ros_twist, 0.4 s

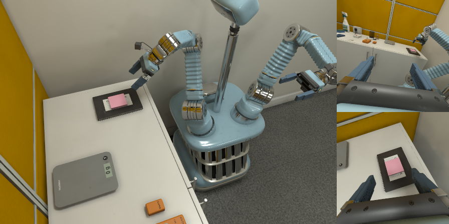R 15 -496 146, -11 -70 -71, -99 15 0, 94. L 311 88 165, 0 -100 -7, -100 0 5, 94. Camera 849 -644 872, -62 23 -75, 34 94 1

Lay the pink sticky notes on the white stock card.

finished: true
